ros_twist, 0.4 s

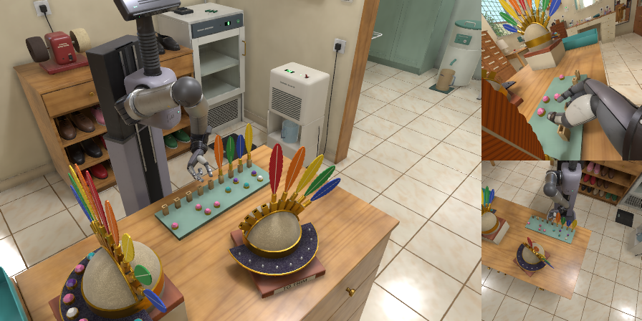R 366 -182 83, 84 -35 -42, -43 -89 -11, 13, tips 13 21 105, 13 58 105, 6 36 62, -8 34 55. Base. Camera 892 -985 839, -35 73 -58, 90 43 -1

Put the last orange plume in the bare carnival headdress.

twist: {linear: {x: 0.002, y: 0.130, z: 0.002}, angular: {x: -0.11, y: 0.21, z: 0.36}}
gripper: {position: 0.013}
thumb: {thumb_x: 0.000, thumb_y: 0.000, thumb_z: 0.000}
index: {index_x: 0.000, index_y: 0.000, index_z: 0.000}
middle: {middle_x: 0.000, middle_y: 0.000, middle_z: 0.000}
ring: {ring_x: 0.000, ring_y: 0.000, ring_z: 0.000}
cmd_vel: {linear: {x: 0.000, y: 0.000}, angular: {z: 0.000}}
